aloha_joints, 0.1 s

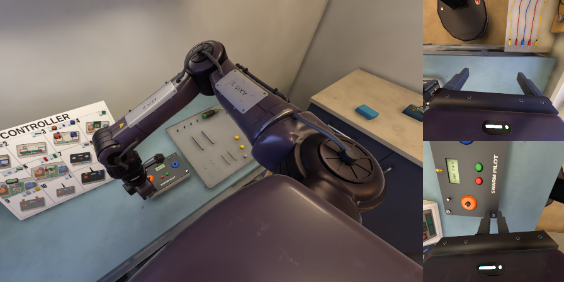R joints 94 20 -115 99 -65 -1 78, 435 -59 50, 0 0 -100, -100 1 0, 15. L joints 150 67 -139 136 -82 20 137, 338 280 232, 0 0 -100, 24 97 0, 110. Torso joints 763. Base. Head -46 52. Camera 108 -52 647, 43 -45 -78, -72 -70 0
[2.619, 1.178, -2.427, 2.381, -1.423, 0.341, 2.393, 1.00, 1.633, 0.348, -2.014, 1.723, -1.143, -0.009, 1.368, 0.13, 0.763, 0.000, 0.000, 0.000, -0.800, 0.900]

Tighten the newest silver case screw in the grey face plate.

[2.604, 1.179, -2.436, 2.381, -1.411, 0.321, 2.394, 1.00, 1.681, 0.312, -2.096, 1.722, -1.070, 0.028, 0.894, 0.13, 0.769, 0.000, 0.000, 0.000, -0.800, 0.900]
